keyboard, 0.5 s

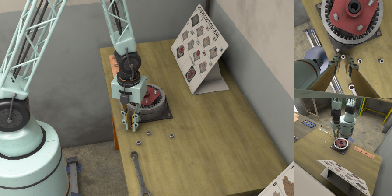R -79 1109 1122, 0 100 0, 95 0 -31, 17. Camera 1938, -1 65 76, 100 1 0

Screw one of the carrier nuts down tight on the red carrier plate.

> r80 w10 q11 x4
